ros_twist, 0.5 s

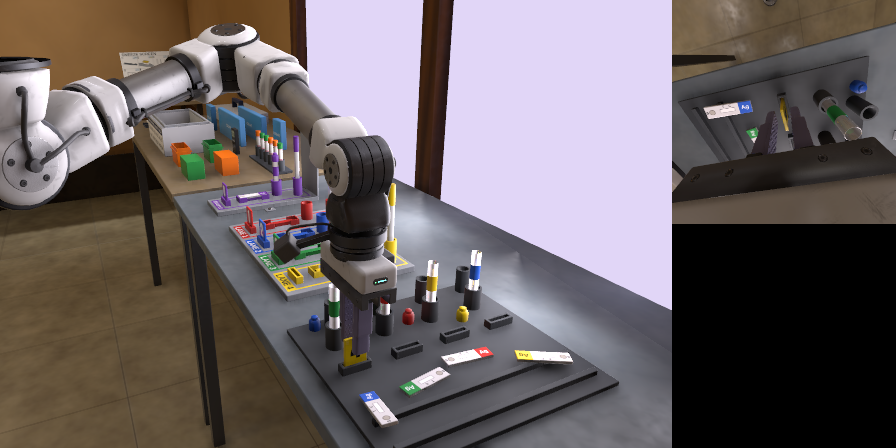R 536 -272 857, -1 0 -100, 24 97 0, 20. Base. Camera 147 -703 1239, 60 72 -36, 77 -64 -1

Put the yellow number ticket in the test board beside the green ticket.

twist: {linear: {x: 0.000, y: 0.000, z: -0.006}, angular: {x: 0.00, y: 0.00, z: 0.00}}
gripper: {position: 0.000}
cmd_vel: {linear: {x: 0.000, y: 0.000}, angular: {z: 0.000}}
